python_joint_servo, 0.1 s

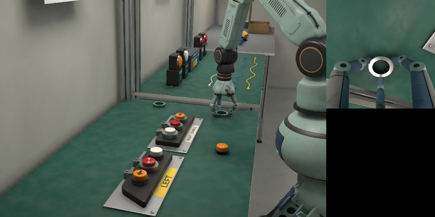R joints 39 38 120 14 18 -44, 304 -265 815, -1 0 -100, 99 -13 -1, 52, tips 0 -33 146, 30 18 146, -29 16 146. Torso joints 291. Base. Camera 160 1222 1368, 25 -91 -34, -96 -27 1
arm.servo_j([0.674, 0.656, 2.097, 0.238, 0.309, -0.762])
arm.gripper.move(0.052)
arm.move_thumb(0.000, -0.033, 0.146)
arm.move_index(0.030, 0.018, 0.146)
arm.move_middle(-0.029, 0.016, 0.146)
torso.move(0.291)
base.move(0.000, 0.000, 0.000)

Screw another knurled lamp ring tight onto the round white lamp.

arm.servo_j([0.675, 0.610, 2.107, 0.214, 0.344, -0.747])
arm.gripper.move(0.037)
arm.move_thumb(0.000, -0.018, 0.140)
arm.move_index(0.009, 0.005, 0.137)
arm.move_middle(-0.009, 0.005, 0.137)
